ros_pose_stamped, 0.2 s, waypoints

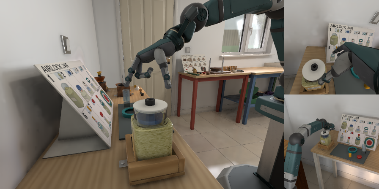R 760 107 194, 23 44 -87, 89 -46 0, 70, tips 15 -12 123, 15 105 124, 6 43 74. Camera 827 453 267, -15 -95 -28, -99 17 -4
pose: {position: {x: 0.7596, y: 0.1073, z: 0.1941}, orientation: {x: -0.826, y: -0.501, z: -0.220, w: 0.134}}
gripper: {position: 0.0704}
thumb: {thumb_x: 0.0148, thumb_y: -0.0116, thumb_z: 0.1231}
index: {index_x: 0.0149, index_y: 0.1047, index_z: 0.1237}
middle: {middle_x: 0.0063, middle_y: 0.0431, middle_z: 0.0737}

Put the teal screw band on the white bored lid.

pose: {position: {x: 0.7596, y: 0.0592, z: 0.1800}, orientation: {x: -0.842, y: -0.472, z: -0.227, w: 0.129}}
gripper: {position: 0.0716}
thumb: {thumb_x: 0.0149, thumb_y: -0.0126, thumb_z: 0.1227}
index: {index_x: 0.0150, index_y: 0.1054, index_z: 0.1235}
middle: {middle_x: 0.0063, middle_y: 0.0431, middle_z: 0.0733}
